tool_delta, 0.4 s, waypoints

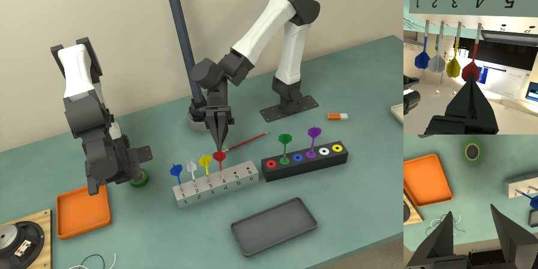R -306 703 587, 1 100 0, 96 -1 28, 75. L -45 722 655, -6 34 -94, 100 0 -6, 0. Camera 869, -9 70 70, 99 13 0

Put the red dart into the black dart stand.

R500500500 L496500499500500500500
